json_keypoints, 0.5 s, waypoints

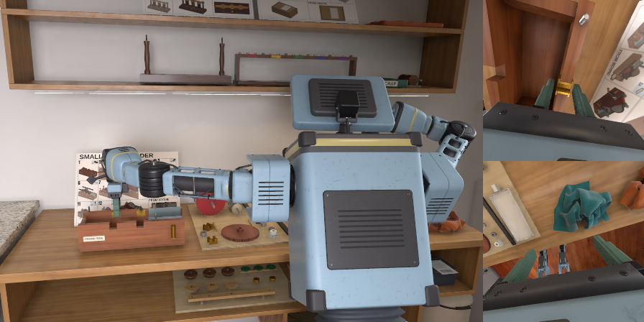R 381 -204 280, 0 0 -100, 0 -100 0, 110. L 412 740 98, 0 -1 -100, 100 9 0, 36. Base. Camera -1065 449 654, 96 -11 -24, -11 -99 2
{"right": {"points": [380.8, -204.5, 400.3, 380.9, -139.5, 280.3, 380.8, -269.5, 280.3]}, "left": {"points": [412.1, 740.6, 217.5, 440.2, 742.5, 97.5, 384.4, 737.3, 97.5]}, "base": [0.0, 0.0, 0.000]}

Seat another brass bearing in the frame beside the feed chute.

{"left": {"points": [417.7, 717.5, 264.0, 445.5, 722.4, 144.0, 390.4, 712.3, 143.9]}, "base": [-0.1, 0.2, 0.000]}
